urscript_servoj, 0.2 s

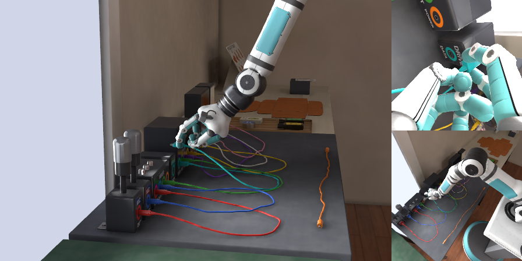R joints -13 56 99 26 -20 57, 738 122 111, 69 1 -73, 24 -95 21, 21, tips 0 13 126, 24 -8 147, 14 20 146, 15 -10 105, 22 8 81. Torso joints 813. Base. Camera 407 1730 519, 18 -96 -21, -98 -19 0
servoj([-0.2308, 0.9725, 1.7363, 0.4493, -0.3448, 0.9922])
rq_move(222)
set_thumb([0.000, 0.013, 0.126])
set_index([0.024, -0.008, 0.147])
set_middle([0.014, 0.020, 0.146])
set_ring([0.015, -0.010, 0.105])
set_little([0.022, 0.008, 0.081])
set_torso([0.813])
set_base([0.000, 0.000, 0.0000])

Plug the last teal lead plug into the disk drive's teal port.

servoj([-0.2114, 1.0076, 1.7449, 0.3492, -0.3532, 1.0771])
rq_move(211)
set_thumb([0.000, 0.027, 0.102])
set_index([0.016, 0.009, 0.141])
set_middle([0.017, 0.000, 0.139])
set_ring([0.012, -0.017, 0.093])
set_little([0.020, 0.007, 0.094])
set_base([0.000, 0.000, 0.0003])
